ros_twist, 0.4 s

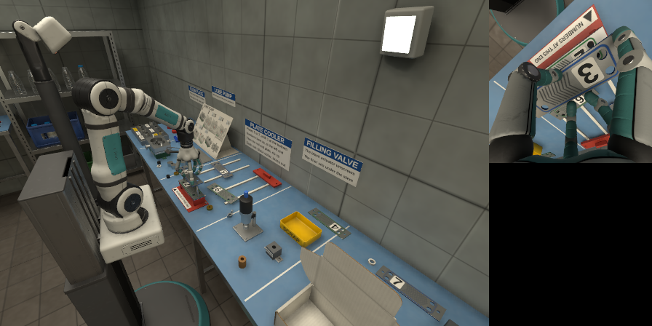R 363 221 142, -2 -1 -100, 99 14 -2, 49, tips 0 -33 146, 89 -29 145, 18 27 146, -17 27 146, -90 -29 145. Base. Camera 153 -788 786, 39 77 -51, 89 -46 0

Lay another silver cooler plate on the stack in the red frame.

twist: {linear: {x: -0.002, y: -0.002, z: -0.011}, angular: {x: -0.02, y: -0.02, z: -0.02}}
gripper: {position: 0.034}
thumb: {thumb_x: 0.000, thumb_y: 0.000, thumb_z: 0.000}
index: {index_x: 0.000, index_y: 0.000, index_z: 0.000}
middle: {middle_x: 0.000, middle_y: 0.000, middle_z: 0.000}
ring: {ring_x: 0.000, ring_y: 0.000, ring_z: 0.000}
little: {little_x: 0.000, little_y: 0.000, little_z: 0.000}
cmd_vel: {linear: {x: 0.000, y: 0.000}, angular: {z: 0.000}}
